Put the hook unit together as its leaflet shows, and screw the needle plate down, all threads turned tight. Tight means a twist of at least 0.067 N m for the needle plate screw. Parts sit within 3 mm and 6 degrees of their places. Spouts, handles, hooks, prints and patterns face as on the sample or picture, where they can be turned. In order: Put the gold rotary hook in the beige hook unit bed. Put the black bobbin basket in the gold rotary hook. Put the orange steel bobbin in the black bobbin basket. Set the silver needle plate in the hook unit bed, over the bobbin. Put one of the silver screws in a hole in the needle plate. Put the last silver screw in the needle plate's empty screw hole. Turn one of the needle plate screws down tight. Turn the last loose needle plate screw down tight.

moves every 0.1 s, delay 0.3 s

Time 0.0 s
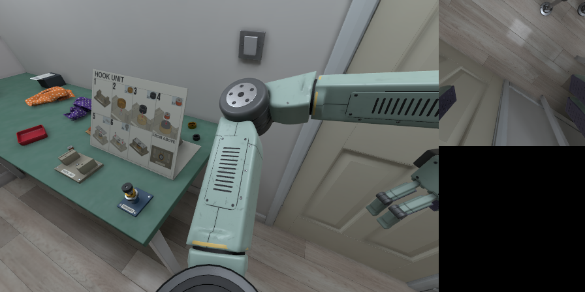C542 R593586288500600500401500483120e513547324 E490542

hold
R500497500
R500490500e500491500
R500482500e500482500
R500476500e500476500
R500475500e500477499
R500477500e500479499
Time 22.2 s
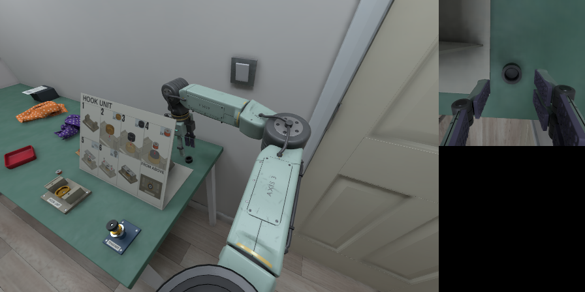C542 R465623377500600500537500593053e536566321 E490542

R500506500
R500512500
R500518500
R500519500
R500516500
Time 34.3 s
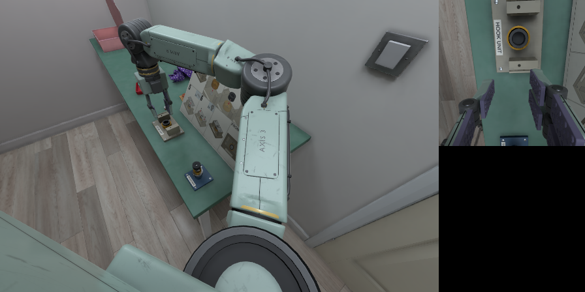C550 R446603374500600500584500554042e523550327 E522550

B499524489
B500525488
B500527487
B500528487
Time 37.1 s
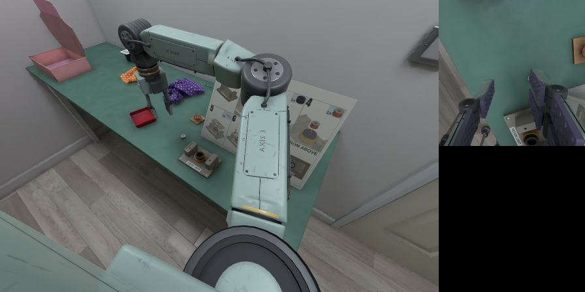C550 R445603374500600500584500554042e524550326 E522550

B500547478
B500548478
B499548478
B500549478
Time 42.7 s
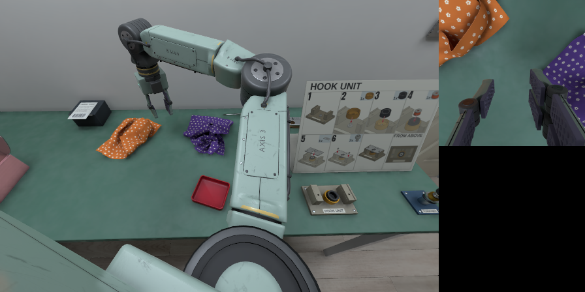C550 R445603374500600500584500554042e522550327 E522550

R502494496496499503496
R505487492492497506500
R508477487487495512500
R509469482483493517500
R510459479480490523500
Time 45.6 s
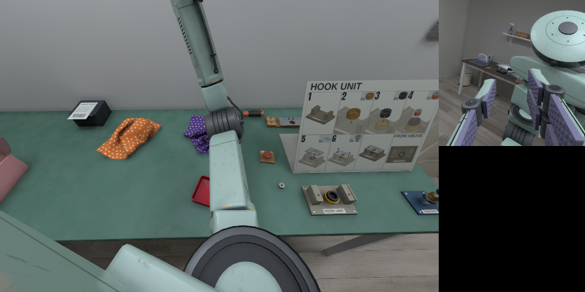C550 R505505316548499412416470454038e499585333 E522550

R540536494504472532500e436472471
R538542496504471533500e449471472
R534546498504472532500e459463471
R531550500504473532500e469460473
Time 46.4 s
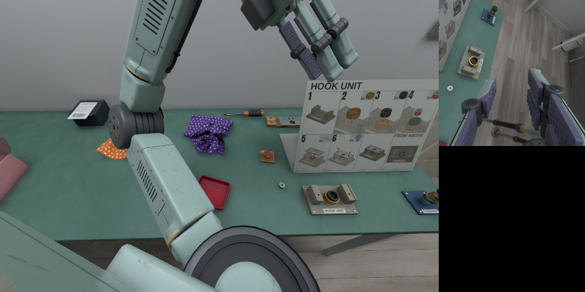C550 R539534309564570469522444420038e452566314 E522550

R512558498502476528500e516463496
R509558498502478525500e521471501
R506556499502481521500e521477503
R504554501502485515500e517489506
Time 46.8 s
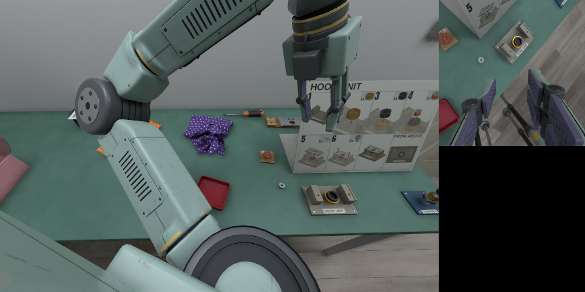C550 R548558309533594491569469435038e451549309 E522550

R504553503501489509500e515511516
R504551505501495504500e509524518
R505551507e505525514
R504548507e501521509
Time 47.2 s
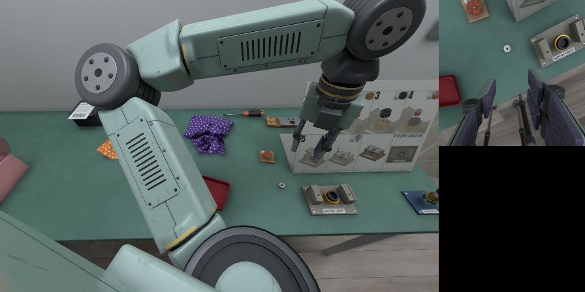C550 R551582309504600499591496458038e460540311 E522550

R504546506e503521509
R503540504
R502534503
R500524501500500500500
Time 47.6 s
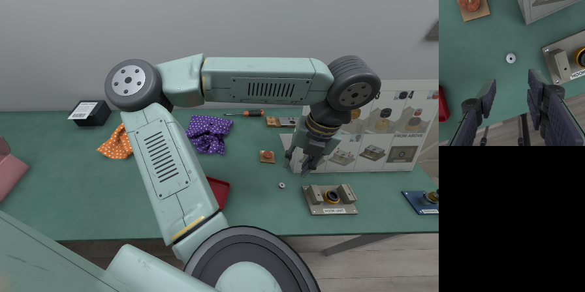C550 R553604312500600500592500462038e463549317 E522550

R500516500
R500508500
hold
hold
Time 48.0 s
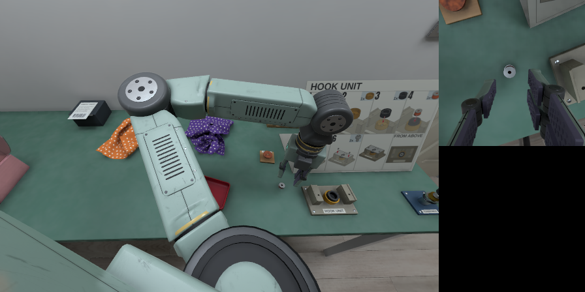C550 R554619313500600500592500462038e464556319 E522550

hold
R499505500
R498512501
R498517501
R498519501
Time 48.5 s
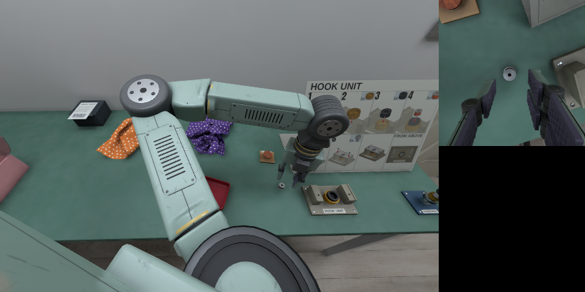C550 R554621313500600500592500462038e464557320 E522550

R499516500
R500512500
R500509500
R500507500
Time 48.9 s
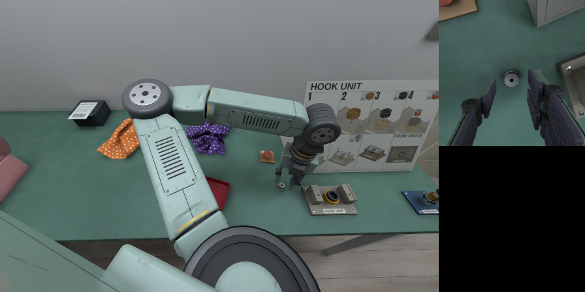C550 R553628313500600500592500462038e463560320 E522550

hold
R500501500
hold
hold
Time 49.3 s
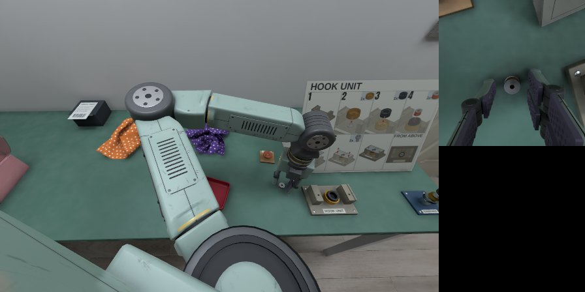C550 R553632313500600500592500462038e463562321 E522550

R500500500500500500475
hold
hold
hold
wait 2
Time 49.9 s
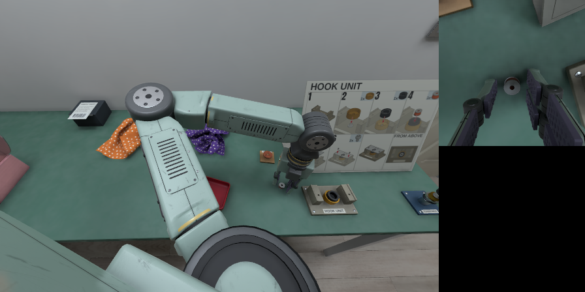C550 R553632313500600500592500462032e463562321 E522550

hold
hold
hold
hold
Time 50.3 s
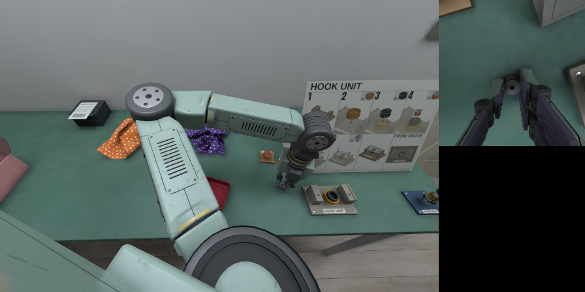C550 R553632313500600500592500462018e463562321 E522550

R500491500
R502481500
R506470498
R513464495
R527466490
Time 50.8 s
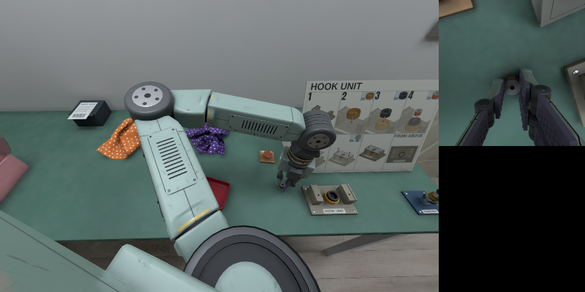C550 R553630313500600500592500462018e463561320 E522550

R540474486
R549486483
R551496482e556493514
R548502483e553498511
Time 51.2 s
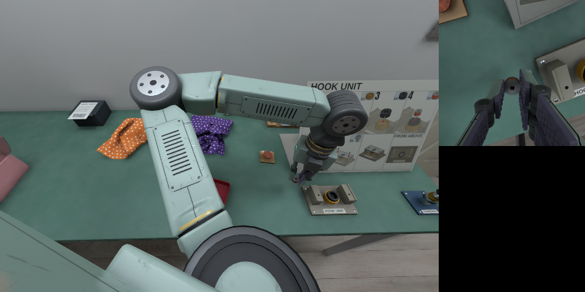C550 R561616310500600500592500462017e469554322 E522550

R541505485e544500507
R527507491e529502504
R515508495e516504503
R506506498
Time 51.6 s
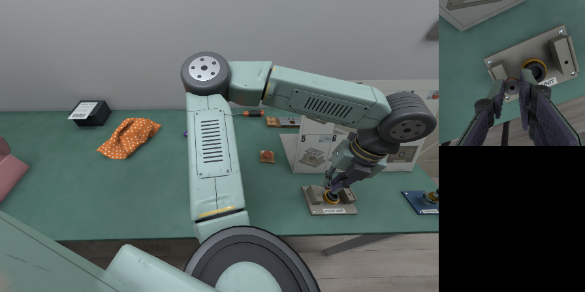C550 R582614303499600500592501462017e493549327 E522550

hold
hold
hold
R500506501
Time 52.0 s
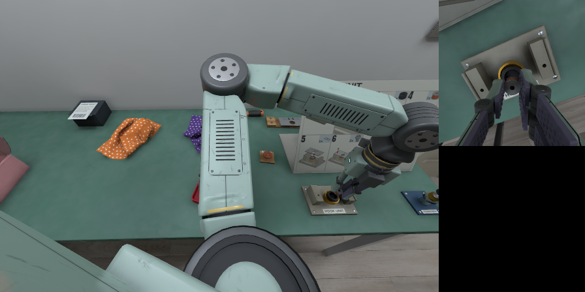C550 R588617301500600500592500462017e502551328 E522550

R500512501
R500513500
R500510500
R500508500
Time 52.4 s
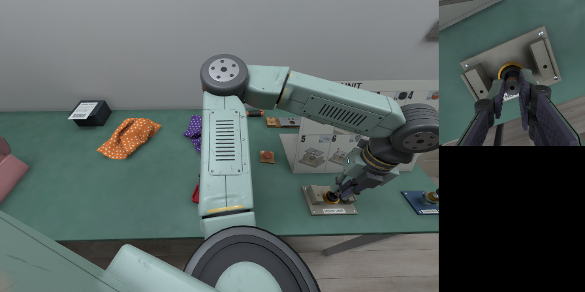C550 R588619301500600500592500462017e502551329 E522550

R500508500
R500505500
hold
hold
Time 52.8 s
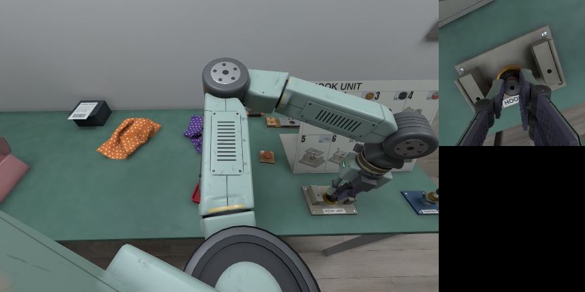C550 R588623301500600500592500462017e502553329 E522550

R500500500500500500510
hold
hold
hold
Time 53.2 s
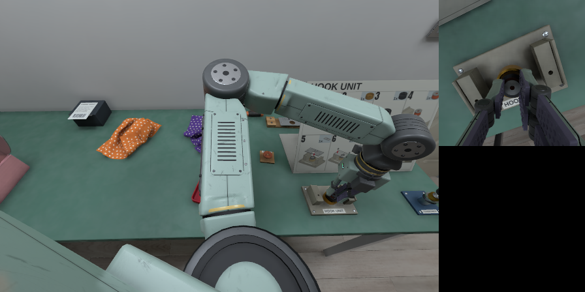C550 R588624301500600500592500462018e502554329 E522550

hold
hold
R498493502501500499500
R494485505502501499540
R484482512502503499540
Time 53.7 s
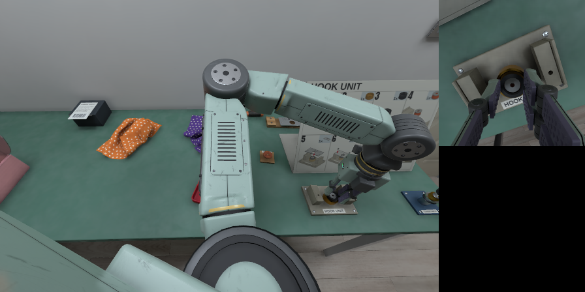C550 R588624301500600500592500462028e502554329 E522550

R473483521502504499540
R462487530502506499540
R455489535502507500533
R453492537502508500500e445509486
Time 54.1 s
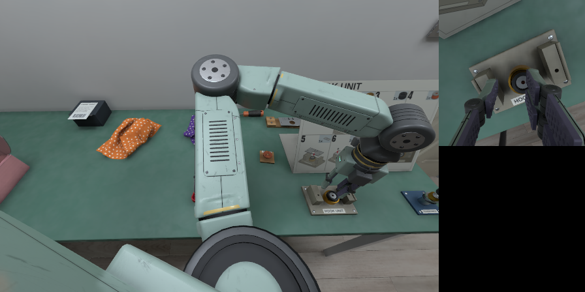C550 R583618305502600502591499459037e497551328 E522550

R452493538502508500500e446512483
R452494540502508499500
R456495541502508500500
R460496546501510500500
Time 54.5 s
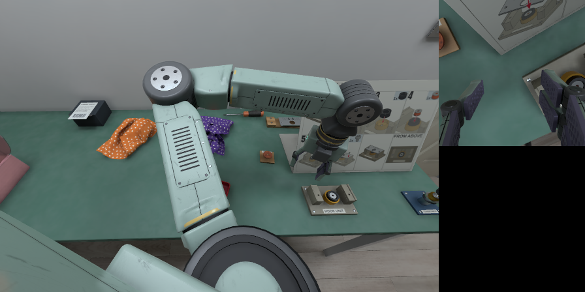C550 R564613320503600505586500450072e475552324 E522550

R468499551501513500500
R480503556502515499500
R493507558502517499500
R507509556502519499500
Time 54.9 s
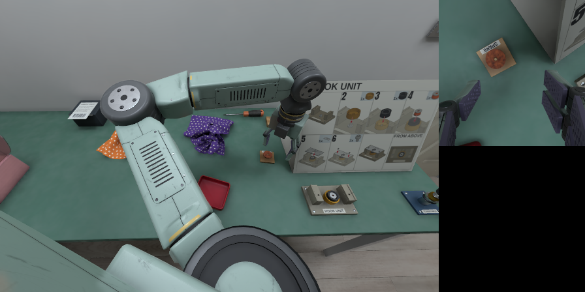C550 R546611339505600506579499438074e456558316 E522550

R517510552502519499500
R526510547502520499500
R532509542502520499500
R537507536502519499500
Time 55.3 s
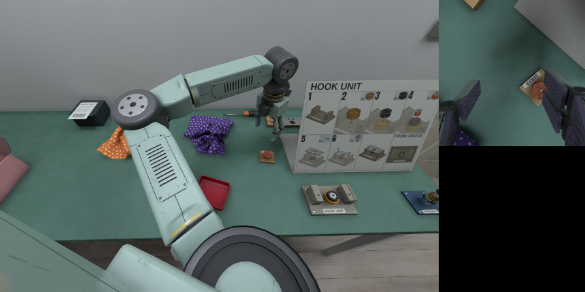C550 R544614362509599505560499420074e457564318 E522550

R540506531502519498500
R542505527502520498500
R543505525502519498500
R542504522502517498500
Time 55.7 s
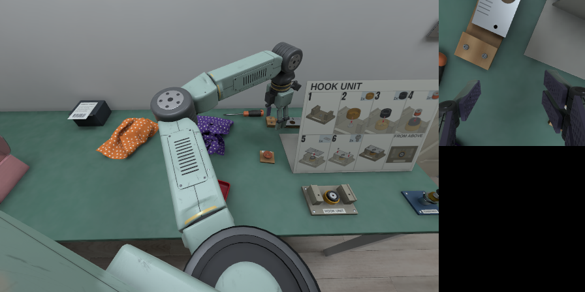C550 R557617379512599503535499406074e473568326 E522550

R537503518502515497500
R528502513501511498500
R519501508501508498500
R511500504
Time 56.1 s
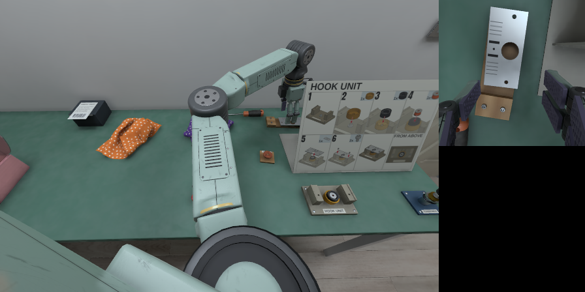C550 R574619390515599501509499400074e493570332 E522550

hold
hold
hold
R501506499
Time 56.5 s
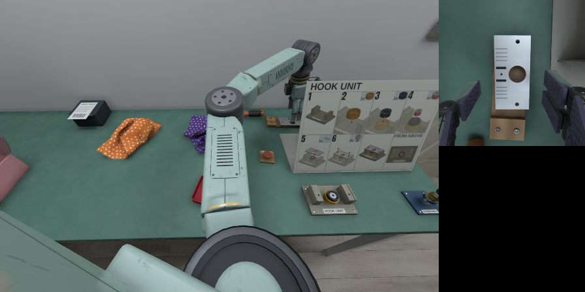C550 R580620393518598500500500400074e503571333 E522550

R502512499
R504518500
R504519500
R503516499
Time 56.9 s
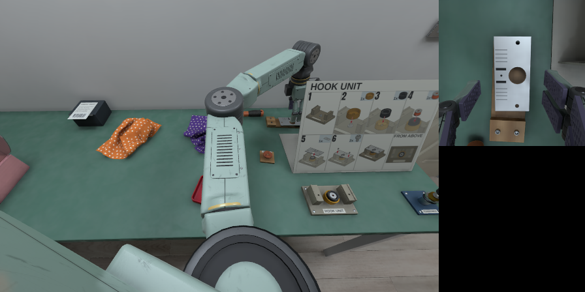C550 R580621393518598500500500400074e503572333 E522550

R502512500
R502509500
R501507500
R500504500
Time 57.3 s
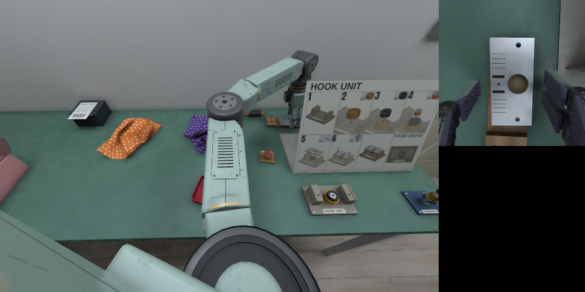C550 R582628393518598500500500400074e503575333 E522550

R500501500
hold
hold
R500500500500500500474
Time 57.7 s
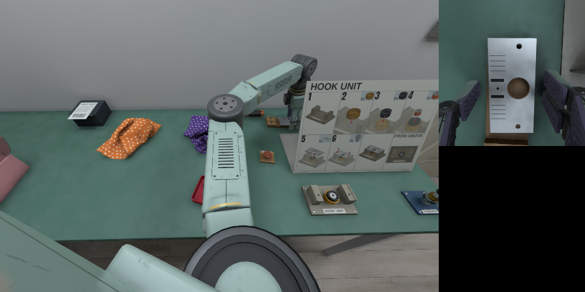C550 R582631393518598500500500400074e504577333 E522550

hold
hold
hold
hold
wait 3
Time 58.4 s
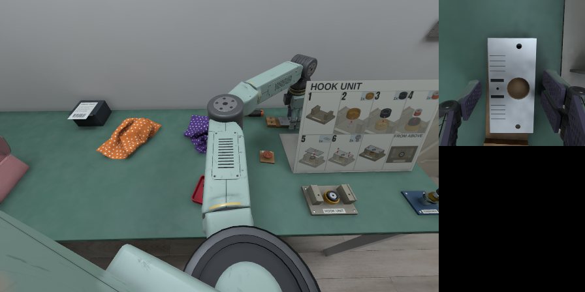C550 R582631393518598500500500400068e504577333 E522550

hold
hold
hold
hold
